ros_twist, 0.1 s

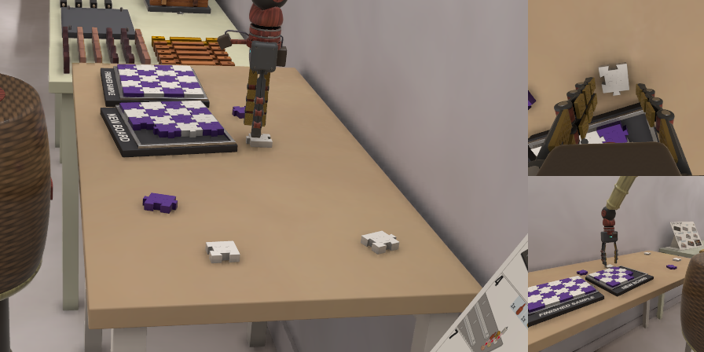R 632 100 48, -1 0 -100, -27 -96 0, 61. Base. Camera 59 -1533 659, 32 86 -39, 95 -31 9

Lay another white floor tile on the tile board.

twist: {linear: {x: 0.016, y: -0.005, z: -0.018}, angular: {x: -0.07, y: -0.05, z: 0.16}}
gripper: {position: 0.061}
cmd_vel: {linear: {x: 0.000, y: 0.000}, angular: {z: 0.00}}
